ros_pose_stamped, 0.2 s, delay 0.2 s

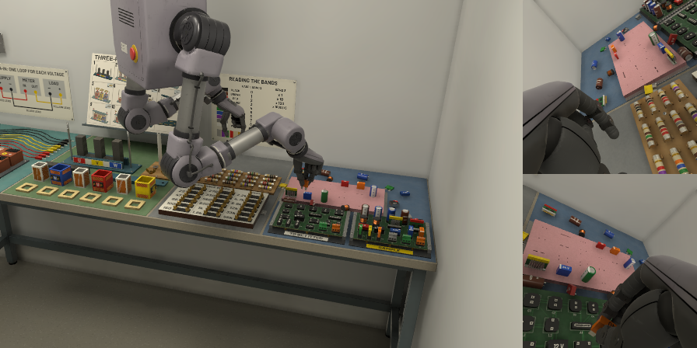R 369 -242 149, 2 0 -100, 97 25 2, 0, tips 15 40 123, 21 55 126, 5 54 125, -12 43 56, -28 40 51. L 372 216 157, 0 0 -100, -82 58 0, 23, tips 15 -20 124, 23 -72 126, 5 -43 74, -11 -40 66, -27 -38 59. Base. Camera -533 -1382 844, 49 76 -42, 85 -53 3
right_pose: {position: {x: 0.3687, y: -0.2422, z: 0.1492}, orientation: {x: 0.610, y: 0.792, z: 0.009, w: 0.009}}
right_gripper: {position: 0.0000}
right_thumb: {thumb_x: 0.0152, thumb_y: 0.0396, thumb_z: 0.1233}
right_index: {index_x: 0.0211, index_y: 0.0547, index_z: 0.1255}
right_middle: {middle_x: 0.0050, middle_y: 0.0543, middle_z: 0.1250}
right_ring: {ring_x: -0.0118, ring_y: 0.0426, ring_z: 0.0556}
right_little: {little_x: -0.0277, little_y: 0.0399, little_z: 0.0507}
left_pose: {position: {x: 0.3717, y: 0.2162, z: 0.1570}, orientation: {x: 0.459, y: -0.888, z: 0.002, w: 0.000}}
left_gripper: {position: 0.0231}
left_thumb: {thumb_x: 0.0146, thumb_y: -0.0198, thumb_z: 0.1239}
left_index: {index_x: 0.0228, index_y: -0.0724, index_z: 0.1256}
left_middle: {middle_x: 0.0050, middle_y: -0.0435, middle_z: 0.0738}
left_ring: {ring_x: -0.0113, ring_y: -0.0400, ring_z: 0.0659}
left_little: {little_x: -0.0270, little_y: -0.0375, little_z: 0.0592}
base: {forward: 0.0000, left: 0.0000, turn_left: 0.000}

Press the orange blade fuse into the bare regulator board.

right_pose: {position: {x: 0.3690, y: -0.2428, z: 0.1494}, orientation: {x: 0.610, y: 0.792, z: 0.010, w: 0.009}}
right_thumb: {thumb_x: 0.0216, thumb_y: 0.0767, thumb_z: 0.1013}
right_index: {index_x: 0.0191, index_y: 0.0290, index_z: 0.1117}
right_middle: {middle_x: 0.0050, middle_y: 0.0350, middle_z: 0.1130}
right_ring: {ring_x: -0.0116, ring_y: 0.0426, ring_z: 0.0556}
right_little: {little_x: -0.0275, little_y: 0.0400, little_z: 0.0507}
left_pose: {position: {x: 0.3721, y: 0.2156, z: 0.1570}, orientation: {x: 0.459, y: -0.888, z: 0.001, w: 0.000}}
left_gripper: {position: 0.0232}
left_thumb: {thumb_x: 0.0147, thumb_y: -0.0197, thumb_z: 0.1239}
left_index: {index_x: 0.0232, index_y: -0.0724, index_z: 0.1256}
left_middle: {middle_x: 0.0050, middle_y: -0.0435, middle_z: 0.0739}
left_ring: {ring_x: -0.0115, ring_y: -0.0400, ring_z: 0.0660}
left_little: {little_x: -0.0273, little_y: -0.0375, little_z: 0.0593}
base: {forward: -0.0342, left: 0.0511, turn_left: 0.045}
